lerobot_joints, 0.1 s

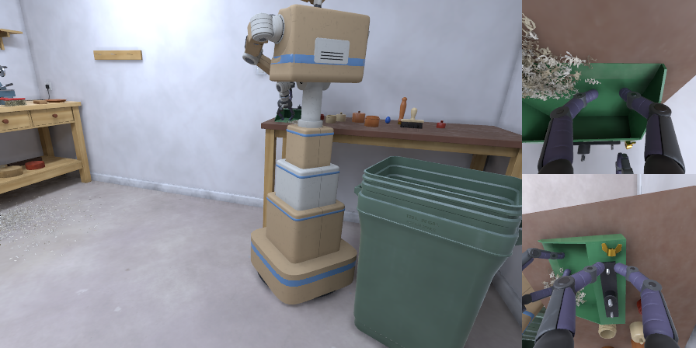R joints 99 -1 -135 58 -54 30 -150, 488 -157 968, 0 0 -100, 58 -81 0, 14, tips 0 -15 146, 0 15 147. L joints 76 -11 -120 78 -37 -29 38, 383 -85 879, 36 -35 -86, 70 71 0, 31, tips 0 24 147, 0 -24 147. Torso joints 616. Base. Camera -1212 881 1116, 85 -42 -32, -44 -90 2
{"right_j1.pos": 98.8, "right_j2.pos": -1.4, "right_j3.pos": -134.9, "right_j4.pos": 57.8, "right_j5.pos": -53.6, "right_j6.pos": 30.0, "right_j7.pos": -149.7, "right_grip.pos": 11, "right_thumb_x.pos": 0.0, "right_thumb_y.pos": -14.8, "right_thumb_z.pos": 146.4, "right_index_x.pos": 0.0, "right_index_y.pos": 15.5, "right_index_z.pos": 146.9, "left_j1.pos": 75.9, "left_j2.pos": -11.0, "left_j3.pos": -119.8, "left_j4.pos": 77.5, "left_j5.pos": -37.0, "left_j6.pos": -28.9, "left_j7.pos": 37.7, "left_grip.pos": 25, "left_thumb_x.pos": 0.0, "left_thumb_y.pos": 23.7, "left_thumb_z.pos": 146.5, "left_index_x.pos": 0.0, "left_index_y.pos": -24.1, "left_index_z.pos": 147.0, "t1.pos": 616.4, "forward.pos": 0.0, "left.pos": 0.0, "turn_left.pos": 0.0}

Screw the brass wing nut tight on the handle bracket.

{"right_j1.pos": 95.8, "right_j2.pos": -5.4, "right_j3.pos": -138.3, "right_j4.pos": 48.9, "right_j5.pos": -52.5, "right_j6.pos": 34.4, "right_j7.pos": -151.6, "right_grip.pos": 3, "right_thumb_x.pos": 0.0, "right_thumb_y.pos": -8.8, "right_thumb_z.pos": 146.4, "right_index_x.pos": 0.0, "right_index_y.pos": 9.5, "right_index_z.pos": 146.9, "left_j1.pos": 75.3, "left_j2.pos": -11.3, "left_j3.pos": -120.3, "left_j4.pos": 76.6, "left_j5.pos": -36.8, "left_j6.pos": -28.4, "left_j7.pos": 37.3, "left_grip.pos": 27, "left_thumb_x.pos": 0.0, "left_thumb_y.pos": 24.0, "left_thumb_z.pos": 147.0, "left_index_x.pos": 0.0, "left_index_y.pos": -25.1, "left_index_z.pos": 148.1, "t1.pos": 616.0, "forward.pos": 0.0, "left.pos": 0.0, "turn_left.pos": 0.0}
